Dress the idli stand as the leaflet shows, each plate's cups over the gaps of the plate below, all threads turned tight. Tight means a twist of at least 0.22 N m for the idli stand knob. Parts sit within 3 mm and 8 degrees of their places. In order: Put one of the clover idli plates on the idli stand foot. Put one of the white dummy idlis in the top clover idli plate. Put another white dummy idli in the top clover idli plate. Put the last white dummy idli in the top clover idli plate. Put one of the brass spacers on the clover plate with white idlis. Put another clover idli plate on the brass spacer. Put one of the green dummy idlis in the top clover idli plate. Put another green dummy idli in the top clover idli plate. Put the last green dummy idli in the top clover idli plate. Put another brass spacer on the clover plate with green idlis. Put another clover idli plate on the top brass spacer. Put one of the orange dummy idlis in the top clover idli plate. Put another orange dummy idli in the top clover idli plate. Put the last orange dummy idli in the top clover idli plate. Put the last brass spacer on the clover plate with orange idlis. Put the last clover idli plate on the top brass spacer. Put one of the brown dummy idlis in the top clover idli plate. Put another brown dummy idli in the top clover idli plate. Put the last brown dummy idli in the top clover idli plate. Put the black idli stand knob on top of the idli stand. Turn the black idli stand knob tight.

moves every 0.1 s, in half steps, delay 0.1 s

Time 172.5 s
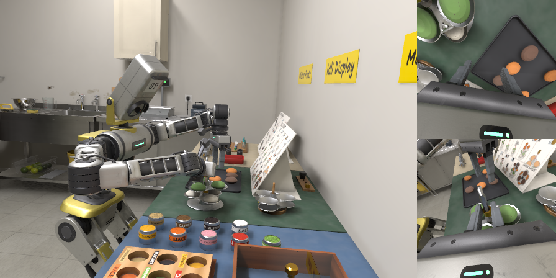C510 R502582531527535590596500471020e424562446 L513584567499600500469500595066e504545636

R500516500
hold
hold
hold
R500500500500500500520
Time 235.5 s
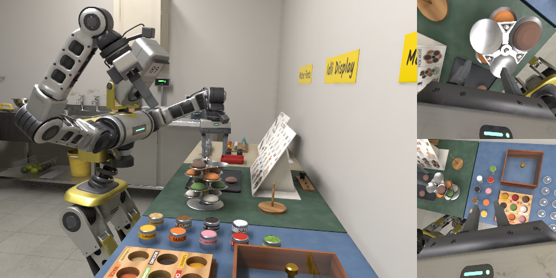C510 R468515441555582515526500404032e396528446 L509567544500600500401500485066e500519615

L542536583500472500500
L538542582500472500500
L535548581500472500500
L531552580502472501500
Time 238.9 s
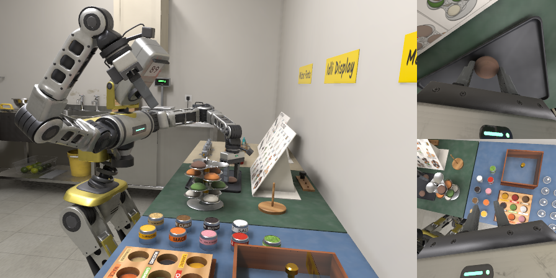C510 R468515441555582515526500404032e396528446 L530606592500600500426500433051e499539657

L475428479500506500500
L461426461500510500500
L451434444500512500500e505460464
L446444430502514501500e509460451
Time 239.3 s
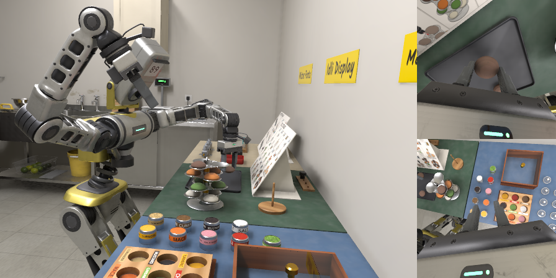C510 R468515441555582515526500404032e396528446 L525592588500600499423500436051e499533655

L447450424502516501500e512466439
L452454421499516502500e509468434
L455454418498514501500
L454456416500514500500
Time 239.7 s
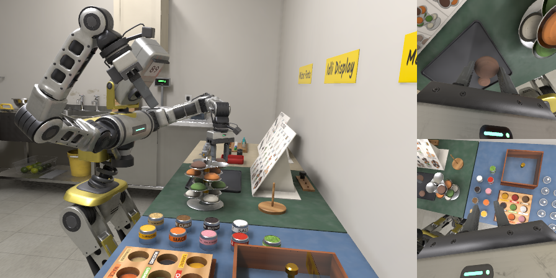C510 R468515441555582515526500404032e396528446 L514581572500600500416500445051e501525643

L454456416500514500500
L454456416500514500500
L455456418498514499500
L459472427498512499500
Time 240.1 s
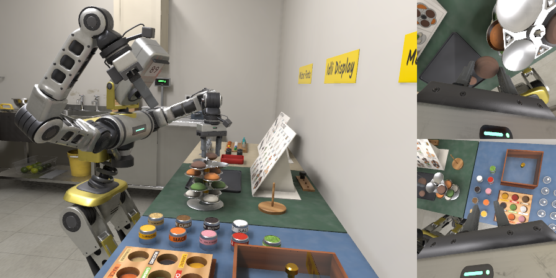C510 R468515441555582515526500404032e396528446 L502570551500600501410500456051e500517621

L469500444500510500500
L482520464500506500500
L493526486
L499520498
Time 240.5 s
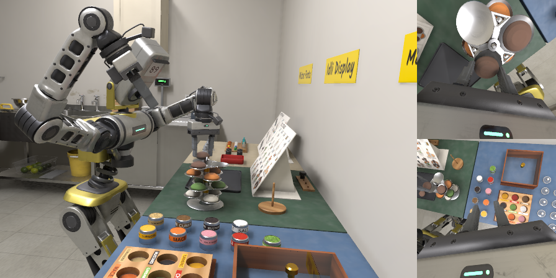C510 R468515441555582515526500404032e396528446 L497569541500600501408500461051e499518613

L501510502
hold
hold
L500500500
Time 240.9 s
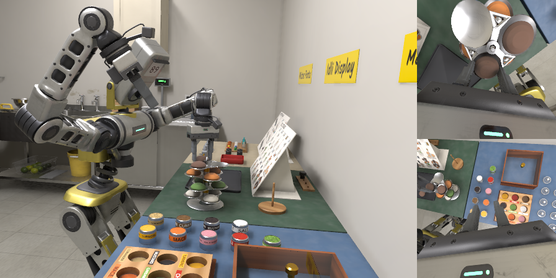C510 R468515441555582515526500404032e396528446 L497572540500600500408500461051e499519613

L500500500500500500515
hold
hold
hold
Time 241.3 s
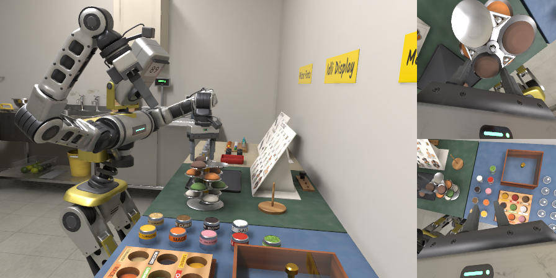C510 R468515441555582515526500404032e396528446 L497572540500600500408500461066e499519613

L500488500
L499468502
L501468521500498500500
L500488554500494500500
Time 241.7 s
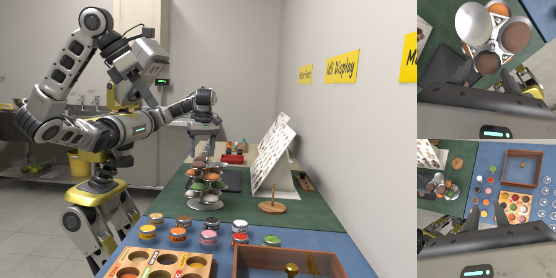C510 R468515441555582515526500404032e396528446 L497568541500600500408500461066e499517613

L502512581500490500500
L503526592500488500500e505506592
L503534592499488502500e500512593
L501538591499488502500
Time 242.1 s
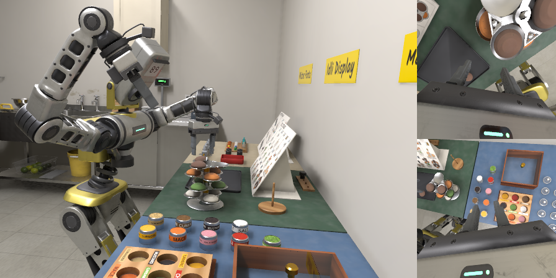C510 R468515441555582515526500404032e396528446 L497571559500600500411500454066e500517628

L499544591502488501500
L498548588502488501500
L495552583500488500500
L493556581500488500500
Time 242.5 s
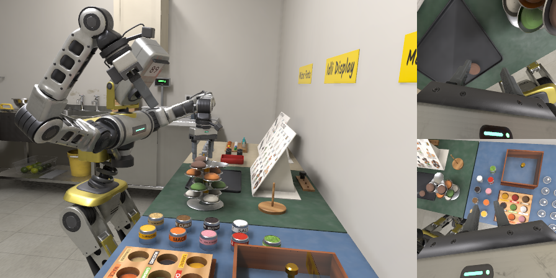C510 R468515441555582515526500404032e396528446 L497581578500600500416500446066e498523648

L491558574502488501500
L491560568502490501500
L493554552500492500500e477528550
L494544530e487518528
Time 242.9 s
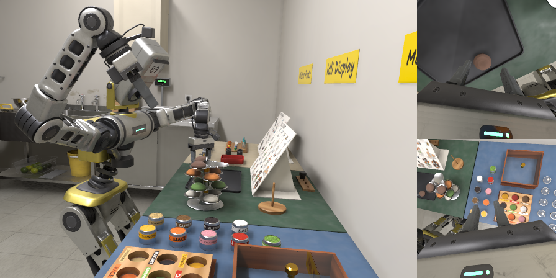C510 R468515441555582515526500404032e396528446 L495594594500600500420500439066e493531664

L499528512
hold
L499502502
hold
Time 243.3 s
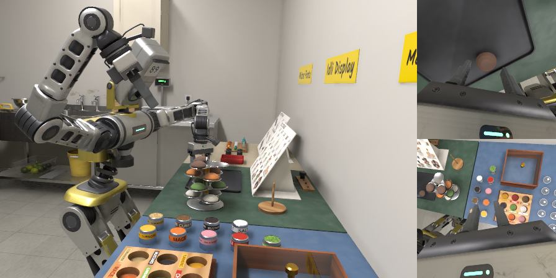C510 R468515441555582515526500404032e396528446 L494599597500600500421500439066e491534668

hold
L500518500
L500536500
L500540500
L499534502
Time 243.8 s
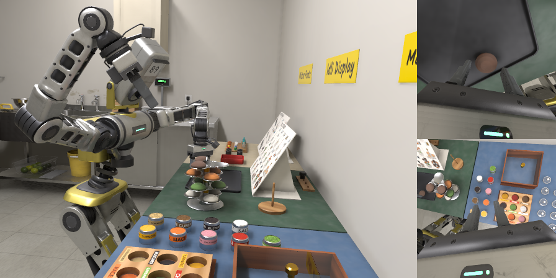C510 R468515441555582515526500404032e396528446 L494603597500600500421500439066e492536668

L499520502
hold
hold
L498500499500498500494
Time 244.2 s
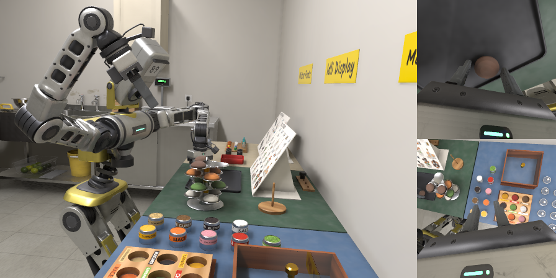C510 R468515441555582515526500404032e396528446 L494607597500600500421500439066e492538668

hold
L500500500500500500494
hold
L500500500500500500494
